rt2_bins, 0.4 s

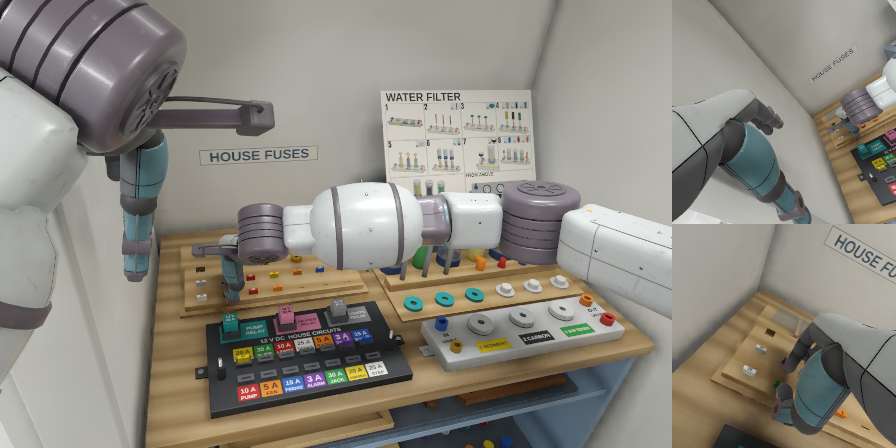R 861 207 39, 7 14 -99, 98 -17 5, 8, tips 24 38 133, 26 79 136, 9 54 93. L 575 360 410, 25 9 -96, -97 9 -24, 119, tips 22 14 152, 30 -130 154, 6 -130 154. Base. Camera 132 362 650, 75 -41 -52, -43 -90 7

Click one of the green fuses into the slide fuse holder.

0 128 129 125 128 128 128 249 127 132 128 128 124 128 128 128 128 128 128 128 128 128 128 0 128 128 128 128 128 128 128 128 128 128 128 128
